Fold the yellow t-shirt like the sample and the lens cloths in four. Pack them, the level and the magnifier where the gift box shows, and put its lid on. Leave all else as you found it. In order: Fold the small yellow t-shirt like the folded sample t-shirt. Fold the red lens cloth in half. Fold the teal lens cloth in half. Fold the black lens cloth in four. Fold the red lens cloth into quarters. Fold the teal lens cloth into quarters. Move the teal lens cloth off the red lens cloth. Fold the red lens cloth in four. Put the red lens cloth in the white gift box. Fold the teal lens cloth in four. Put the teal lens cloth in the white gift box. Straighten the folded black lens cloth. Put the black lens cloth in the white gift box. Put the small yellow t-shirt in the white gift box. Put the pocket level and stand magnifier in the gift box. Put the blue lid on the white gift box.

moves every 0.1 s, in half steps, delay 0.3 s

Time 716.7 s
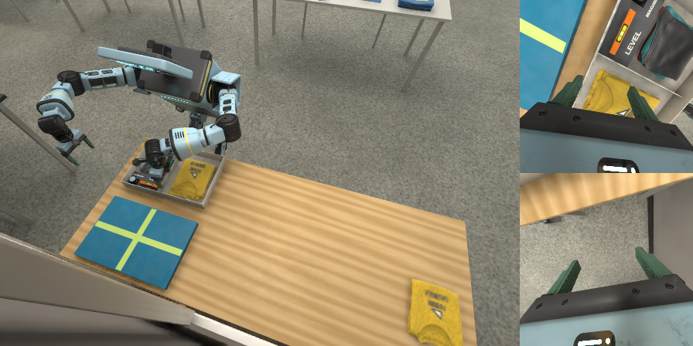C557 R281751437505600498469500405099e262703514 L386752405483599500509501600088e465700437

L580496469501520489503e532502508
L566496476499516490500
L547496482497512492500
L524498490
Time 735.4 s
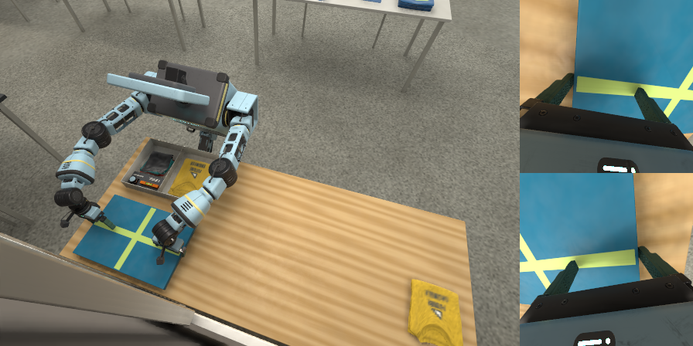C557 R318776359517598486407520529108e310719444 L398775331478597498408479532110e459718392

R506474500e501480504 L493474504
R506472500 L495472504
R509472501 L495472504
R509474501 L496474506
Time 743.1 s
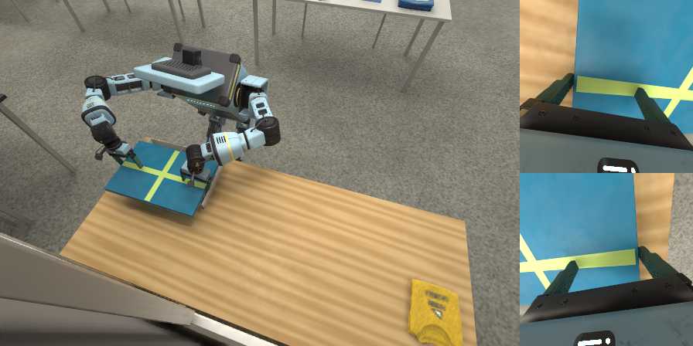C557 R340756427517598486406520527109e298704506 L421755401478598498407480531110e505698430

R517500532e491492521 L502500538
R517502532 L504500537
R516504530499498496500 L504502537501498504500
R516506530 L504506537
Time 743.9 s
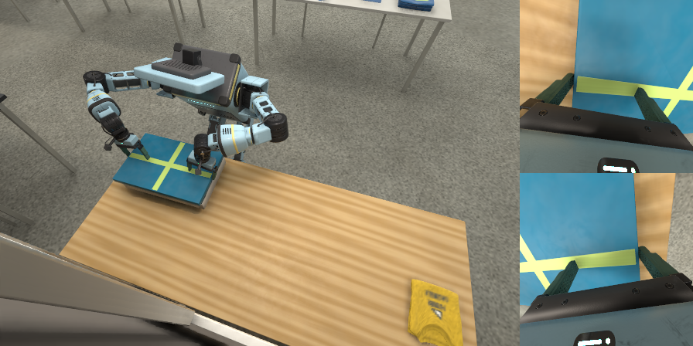C557 R344759442517597485406520526109e292705516 L425757417478598498406480529110e513697433

R510508503
hold
hold
hold
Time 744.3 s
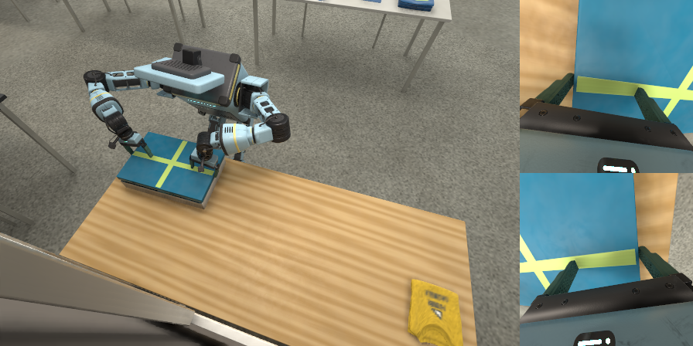C557 R345762446517598486406520526109e291706517 L427760421478598498406480529110e514698433

R505500496 L491502499
R504500494 L490506497
R505502496 L491506499
R506504498 L492504501
R506506500 L493506503
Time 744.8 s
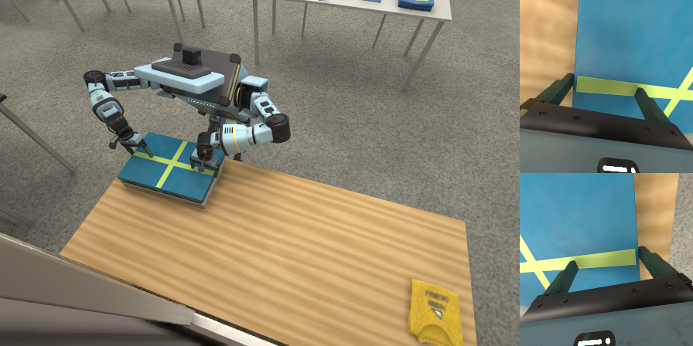C557 R345762446517598486406520526109e291706517 L426761421478598498406480529110e514698433

R508508499 L493508503e496498500
R507508497 L493508503
R506508498 L493506503
R506508500 L493508503
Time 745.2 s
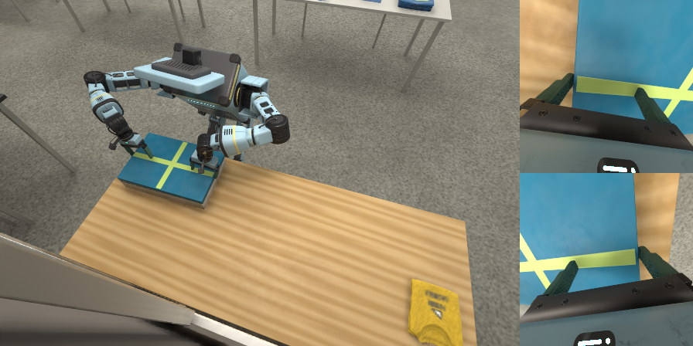C557 R345763446517597486406520526109e291707517 L426763420478598498406480529110e514699433

R508508499 L493510503
R508506499
hold
hold
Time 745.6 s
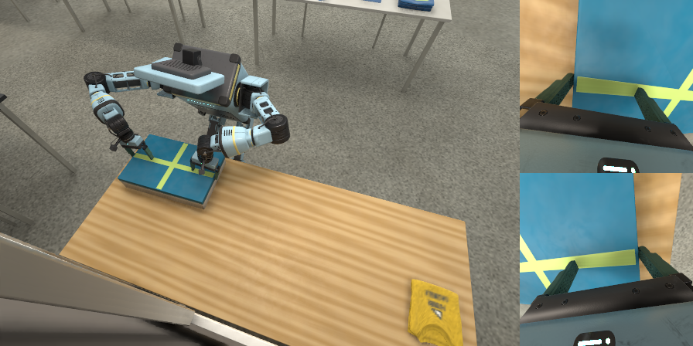C557 R345765446517597486406520526109e291708517 L426764420478598498406480529110e513699433

hold
R507498497
L492498501
R507498495
L492498501
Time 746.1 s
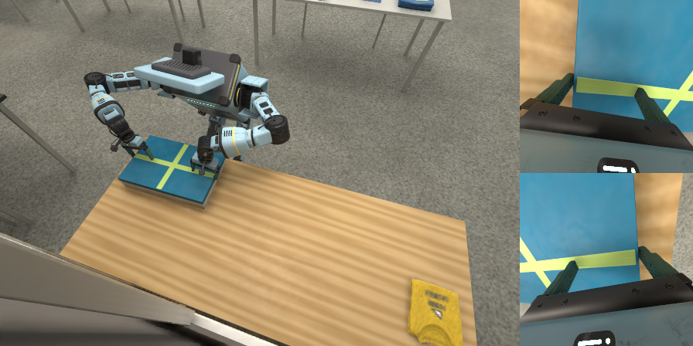C557 R345766445517598486406520526109e291708517 L426765420478598498406480529110e513699432

L491498499
R506500498
L492500501
R507502497 L493502503
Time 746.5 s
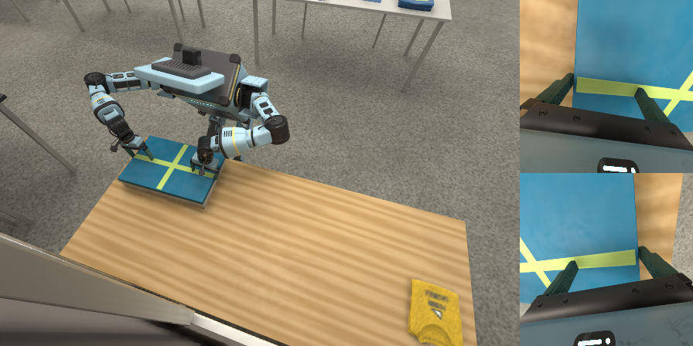C557 R345766445517598486406520526109e291708517 L426765420478598498406480529110e513699432

hold
L493500503
hold
hold
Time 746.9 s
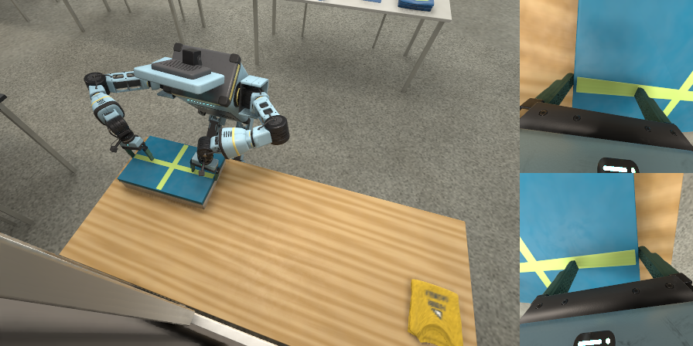C557 R344767445517598486406520526109e291708516 L426766420478598498406480529110e513700432

R507498497 L492498501
hold
R507498495 L492498501
L492498501
R507500497500498496500 L492498501
R507500497502498495500 L492496501503500503500
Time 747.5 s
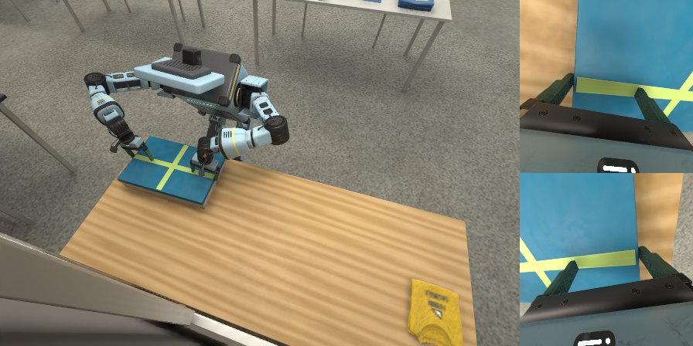C557 R344767444517598486406520526109e291708516 L426766419478598498406480529110e513700432

R507498497503498497500
R507498497503500497500 L492498501503502503500
R508498499502500495500 L493498503505502502500
R506498500502498495500 L493498503
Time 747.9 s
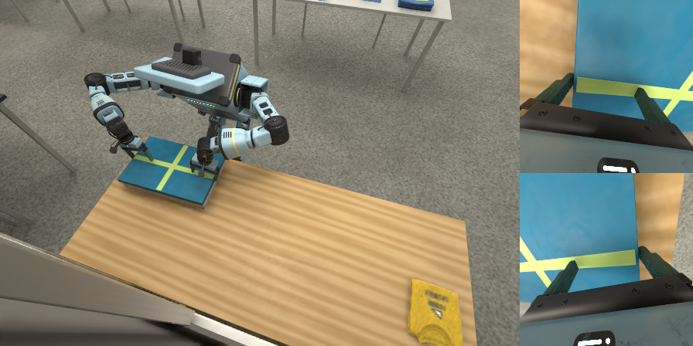C557 R344767444518598487406521526109e291708516 L426766419479598499406480528110e513700432

Re503494497
L494498500501500504500
hold
hold
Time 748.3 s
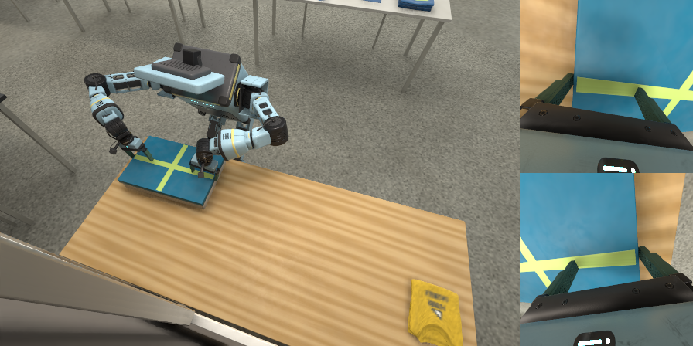C557 R344767444518598490406520526109e292708515 L426766419479598501406480528110e512700432

R508500499501500497500 L493500503
R508502499 L493502503503500501500
R508506499500500496500 L493504503
R506508498 L493506503
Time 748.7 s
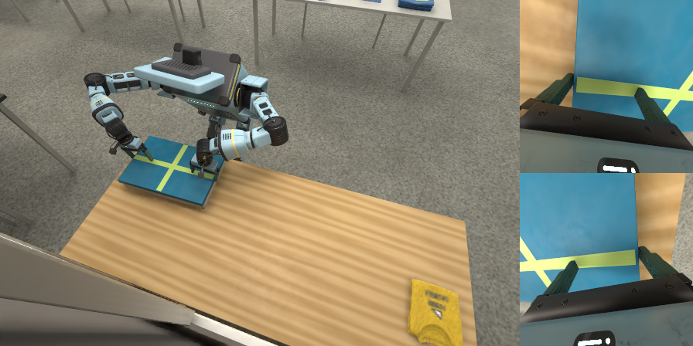C557 R344767444518598490406520526109e292707515 L426766419479598502406480528110e512700432

R507508497 L493508503
R508508499 L494508502
R508506499 L494506502
R506506500 L493504503
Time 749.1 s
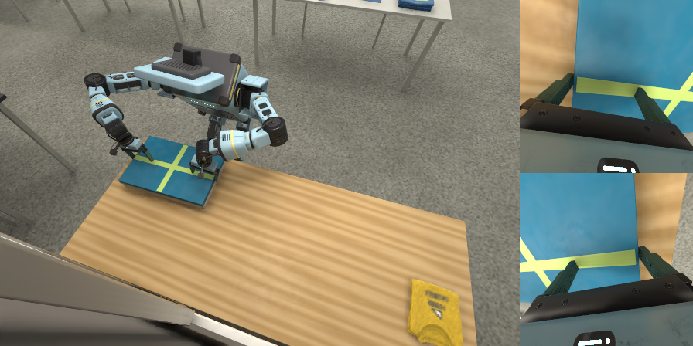C557 R344768444519598491406520527109e292708514 L426767419480598502406480528110e511701431

L493504503
R507504497 L493504503
R507502497
hold
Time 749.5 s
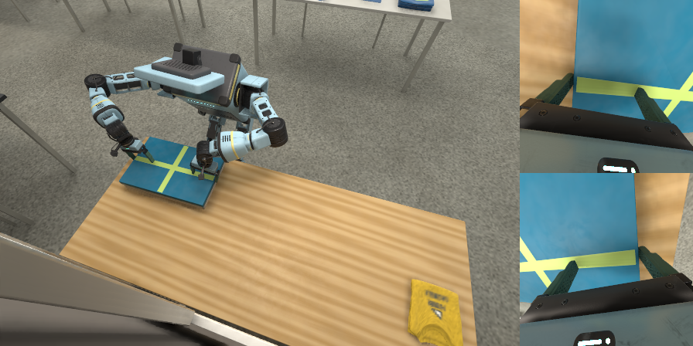C557 R344770444519598491406520527109e292709514 L426769419480598503406480528110e511702431

hold
R508502499 L493504503
R508504499 L493506503
R507506497
R507508497 L493508503
L493510503
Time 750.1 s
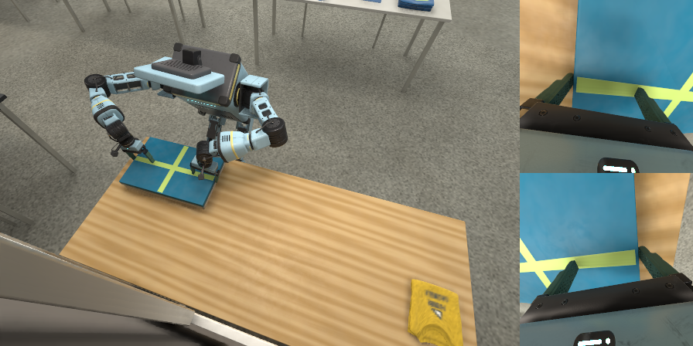C557 R344770444518598491406520527109e292709514 L426769419481598502406481528110e511702431

R508508499
hold
hold
hold
R508504499 L493504503
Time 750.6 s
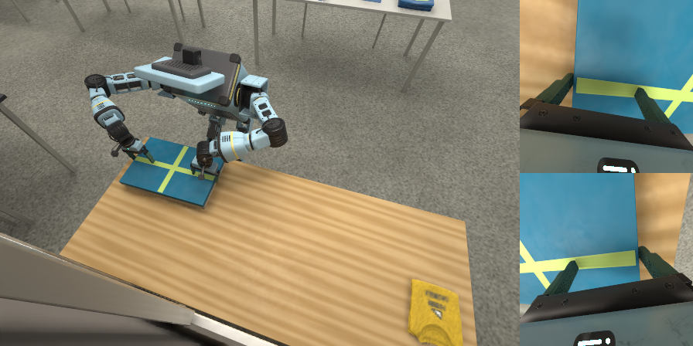C557 R344771444518598491406520527109e292709514 L426770419481598502406481528110e511702431

R508500499 L493502503
R508498499 L493498503
R508494499 L493496503
R508492499 L493492503
R506492498 L494490500
R506494498
hold
